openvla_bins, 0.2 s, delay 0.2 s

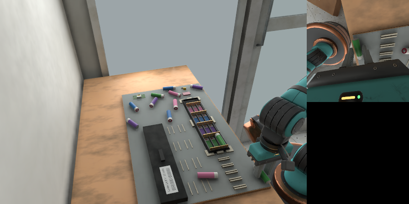R 343 219 719, 6 81 58, -96 20 -18, 27. Camera 648, -6 -81 -58

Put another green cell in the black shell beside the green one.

128 126 127 128 128 128 34
